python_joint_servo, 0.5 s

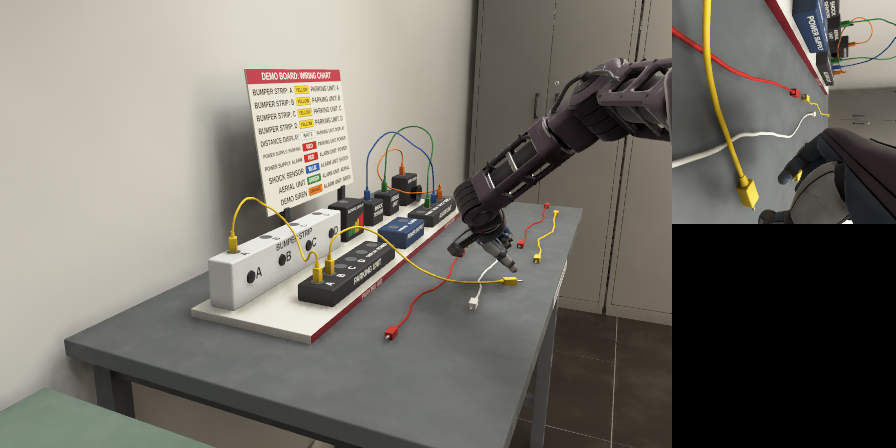R joints 75 102 -124 70 53 -62 70, 54 -723 42, -64 0 -77, 3 -100 -2, 16, tips 13 19 104, 12 60 105, 5 36 62, -8 34 55, -18 33 50. Torso joints 675. Base. Camera 447 273 396, -6 -96 -26, -100 7 -1
arm.servo_j([1.307, 1.775, -2.166, 1.219, 0.929, -1.083, 1.215])
arm.gripper.move(0.016)
arm.move_thumb(0.013, 0.019, 0.104)
arm.move_index(0.012, 0.060, 0.105)
arm.move_middle(0.005, 0.036, 0.062)
arm.move_ring(-0.008, 0.034, 0.055)
arm.move_little(-0.018, 0.033, 0.050)
torso.move(0.675)
base.move(0.000, 0.000, 0.000)

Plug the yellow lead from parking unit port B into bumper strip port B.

arm.servo_j([1.266, 1.657, -2.322, 1.109, 1.058, -0.967, 1.301])
arm.move_thumb(0.012, 0.019, 0.104)
arm.move_index(0.012, 0.059, 0.105)
arm.move_middle(0.005, 0.036, 0.063)
arm.move_little(-0.018, 0.033, 0.049)
